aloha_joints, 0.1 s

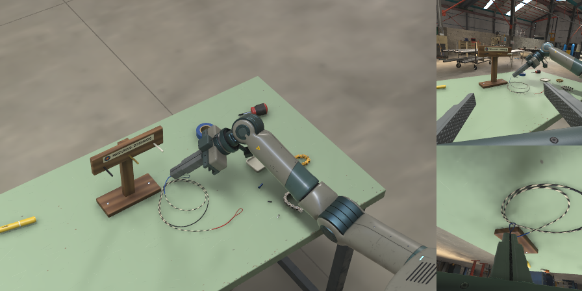R joints 66 1 -18 50 -132 76 140, 899 -10 907, 42 61 -68, -83 55 -3, 1. L joints -22 58 28 136 -89 28 -7, 518 334 1012, 79 -61 -7, -58 -78 22, 128. Torso joints 610. Camera -238 720 2421, 55 -42 -72, -58 -81 3
[-0.380, 1.013, 0.482, 2.367, -1.554, 0.484, -0.125, 1.00, 1.147, 0.016, -0.309, 0.878, -2.303, 1.330, 2.437, 0.01, 0.610]

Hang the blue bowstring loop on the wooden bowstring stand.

[-0.380, 1.013, 0.483, 2.367, -1.553, 0.484, -0.126, 1.00, 1.192, 0.015, -0.384, 0.899, -2.332, 1.384, 2.354, 0.00, 0.610]
